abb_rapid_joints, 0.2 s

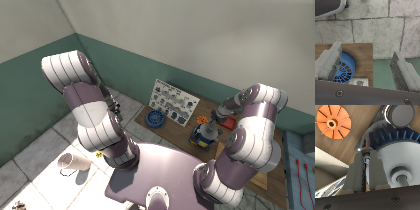R joints 13 34 29 89 0 27 -132, 455 -283 203, 0 0 -100, -88 -47 0, 12. L joints 43 7 26 122 1 25 -72, 270 378 297, 1 0 -100, 47 88 0, 80. Torso joints 856. Base. Camera 13 20 921, 55 16 -82, 27 -96 0
T_ROB_R: MoveAbsJ [13.4,34.2,28.8,89.3,0.1,27.3,-131.6], vmax, fine, tool0;
T_ROB_R: g_MoveTo 11.7;
T_ROB_L: MoveAbsJ [42.6,6.6,26.0,122.3,0.9,24.8,-71.6], vmax, fine, tool0;
T_ROB_L: g_MoveTo 80.0;
Set_torso [855.8];
Set_base [0.0,0.0,0.0];

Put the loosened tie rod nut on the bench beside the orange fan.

T_ROB_R: MoveAbsJ [13.4,34.1,28.8,89.2,-0.2,27.5,-157.6], vmax, fine, tool0;
T_ROB_R: g_MoveTo 0.0;
T_ROB_L: MoveAbsJ [42.5,6.7,26.0,122.2,0.8,24.8,-71.4], vmax, fine, tool0;
